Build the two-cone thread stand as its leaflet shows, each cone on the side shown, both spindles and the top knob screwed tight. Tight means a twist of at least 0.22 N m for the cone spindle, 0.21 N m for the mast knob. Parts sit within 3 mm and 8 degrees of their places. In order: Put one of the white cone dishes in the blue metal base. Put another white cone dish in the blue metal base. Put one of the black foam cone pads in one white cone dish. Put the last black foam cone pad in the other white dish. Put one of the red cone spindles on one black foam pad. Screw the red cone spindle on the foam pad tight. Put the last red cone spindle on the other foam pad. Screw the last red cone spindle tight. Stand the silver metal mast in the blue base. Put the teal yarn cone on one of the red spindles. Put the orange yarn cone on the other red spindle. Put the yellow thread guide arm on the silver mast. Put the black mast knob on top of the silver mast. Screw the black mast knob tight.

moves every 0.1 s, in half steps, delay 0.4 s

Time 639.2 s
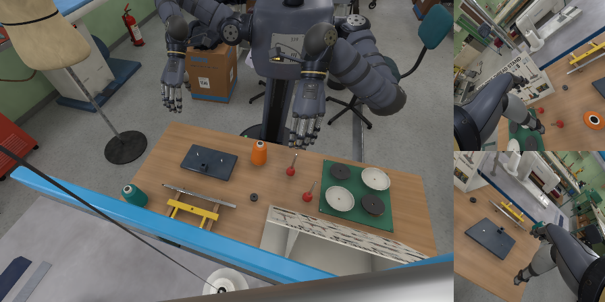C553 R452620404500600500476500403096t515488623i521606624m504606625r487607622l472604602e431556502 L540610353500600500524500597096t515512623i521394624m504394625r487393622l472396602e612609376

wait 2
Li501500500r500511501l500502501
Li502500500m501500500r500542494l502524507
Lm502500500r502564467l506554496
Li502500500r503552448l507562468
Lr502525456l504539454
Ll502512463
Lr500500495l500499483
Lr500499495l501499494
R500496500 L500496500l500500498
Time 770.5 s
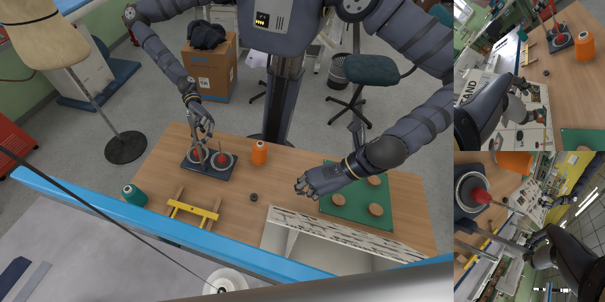C553 R465637367469534411595501468007t515536624i523558625m506558625r490543556l478542551e411576468 L553644322500600500600500503041t515481625i524425626m506425625r490460566l479461560e642582364

R498530499t501514495i499492497m500494497
R500528500t500505498i500497499m500498499
R500516500t500499500i500501500m500501500
R500506500t500498500i500502500m500502500
R499502502t500497500i499503500m500503500
Rt500496500i500504500m500504500
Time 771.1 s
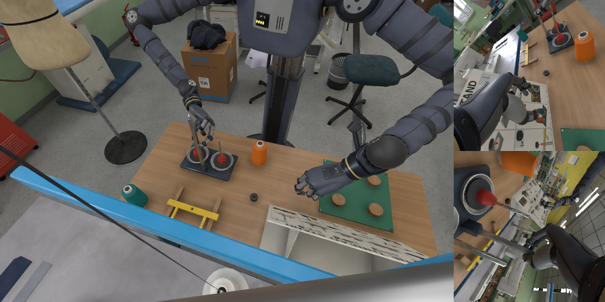C553 R465641367469534411595501468007t515536624i523558625m506558625r490543556l478542551e412579467 L553644322500600500600500503041t515481625i524425626m506425625r490460566l479461560e642582364

Rt500491500i500509500m500509500r500498503l501498504
Rr500497504l500499503
Rr500498506l501498506
hold
Rl500500503
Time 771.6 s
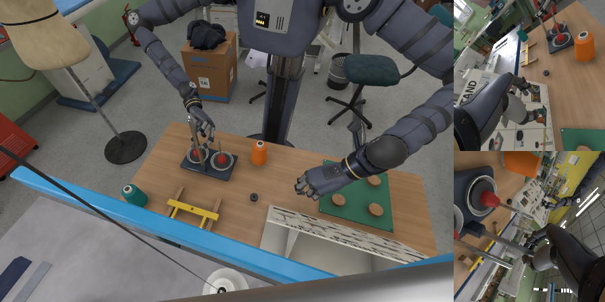C553 R465643367469534411595501467016t515531624i523562625m506562625r490543556l478542551e412581467 L554644322500600500600500503041t515481625i524425626m506425625r490460566l479461560e642582364

Ri501500500r500500502l500500502
R501498503r500500502l500500502
R509490524r500500502e495490511
R516484544r500500502e493486525
R515486541l501500501e495490526
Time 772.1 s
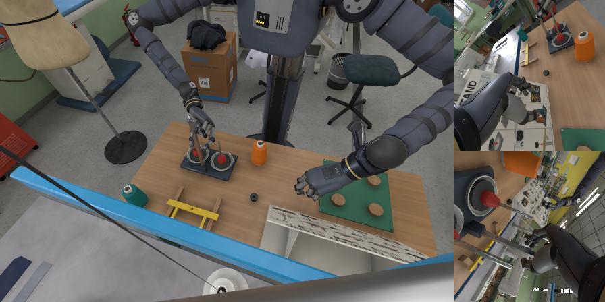C553 R465643367469534411595501468030t515525624i523569625m506569625r490540563l478540557e412581467 L554644322500600500600500503041t515481625i524425626m506425625r490460566l479461560e642582364

R508488527t500495500i500505500m500505500e497492518
R497484516501502498500t500486500i500513500m500513500e495488515
R483476514503506497500t500481500i500518500m500518500e493478521
R455472528511518496500e489462541
R430472546516528494500t500492500e492454560
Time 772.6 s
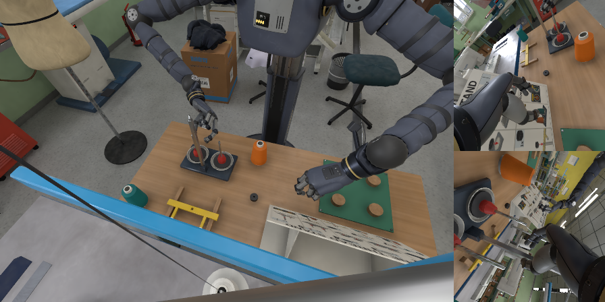C553 R467640375469534411595501467030t515524624i524569625m506569625r490540566l479539559e411579472 L554644322500600500600500503041t515481625i524425626m506425625r490460566l479461560e642582364

R411478559517534490500e494446580
R402484564518538488500
R398490565519540486500
R398492565520540485500
R399492561518538484500
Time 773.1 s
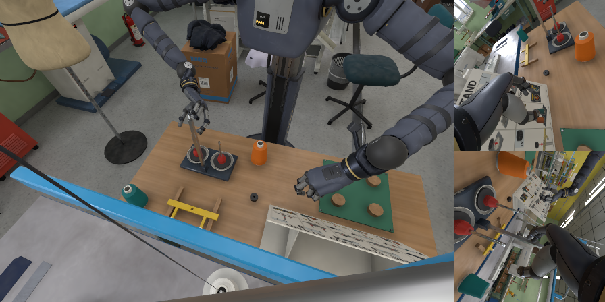C553 R455634384457543420588501453067t515505624i524588625m506588625r490540566l479539560e409570481 L554644322500600500600500503041t515481625i524425626m506425625r490460566l479461560e642582364

R404492554516538483500
R411494544514538482500
R421496531512538481500
R425496518511540479500
R427496503510542476500
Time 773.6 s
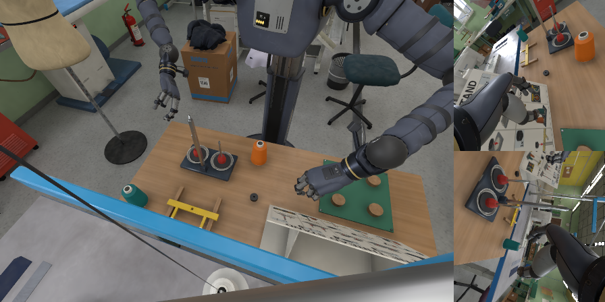C553 R426632402440562449565501424068t515505624i524588625m506588625r490540566l479539560e412559506 L554644322500600500600500503041t515481625i524425626m506425625r490460566l479461560e642582364

R433496484509546474500
R442496464508550471500
R453498438506552470500
R467500416503552468500
R483500394498550469500e477490372
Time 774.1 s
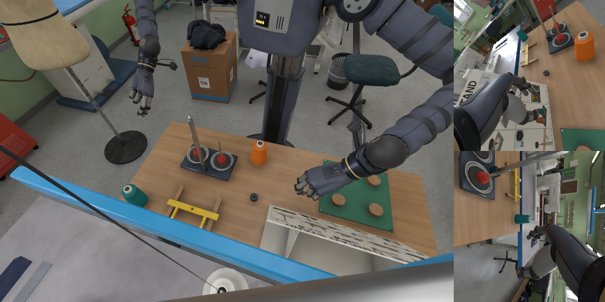C553 R404631409442579480532500405068t515505624i524588625m506588625r490540566l479539560e415556512 L553644322500600500600500503041t515481625i524425626m506425625r490460566l479461560e642582364

R495500380495548472500e487494359
R507500374493544475500
R514504373492540477500
R516510374489538480500
R514516377488538482500e533526379
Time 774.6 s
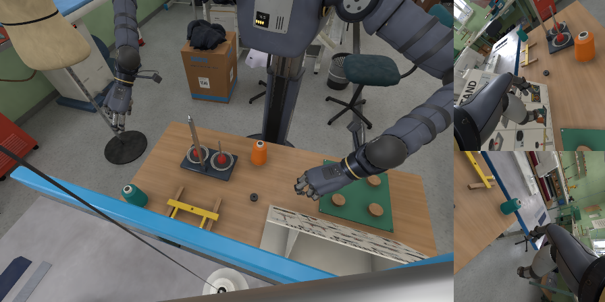C553 R396631388465594506484500401068t515505624i524588625m506588625r490540566l479539560e408554486 L553644322500600500600500503041t515481625i524425626m506425625r490460566l479461560e642582364

R512524381488538482500e545528382
R512532387487536484500
R512544412488528488500
R508550440490520493500
R502540466493512497500
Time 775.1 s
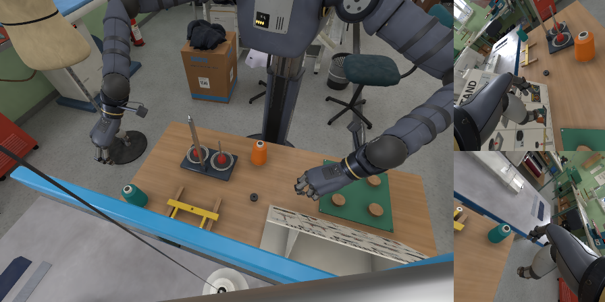C553 R400635350492599507444501417068t515505624i524588625m506588625r490540566l479539560e415559443 L553644322500600500600500503041t515481625i524425626m506425625r490460566l479461560e642582364

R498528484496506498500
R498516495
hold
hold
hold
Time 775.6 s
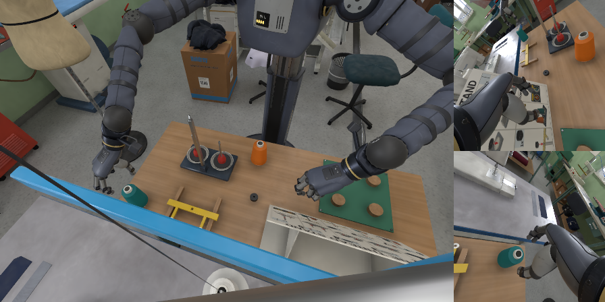C553 R403645334501600501431501428068t515505624i524588625m506588625r490540566l479539560e425568428 L554644322500600500600500503041t515481625i524425626m506425625r490460566l479461560e642582364

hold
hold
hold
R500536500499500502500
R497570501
